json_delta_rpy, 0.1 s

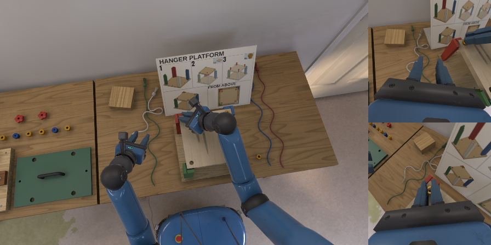R 595 23 1057, 46 52 -72, 76 -65 1, 12. L 536 195 1074, 69 -33 -64, -43 -90 0, 34. Base. Camera 264 70 1940, 33 -5 -94, -16 -99 -1

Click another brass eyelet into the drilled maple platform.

{"right": {"position": {"x": 0.9, "y": 0.6, "z": -3.3}}}
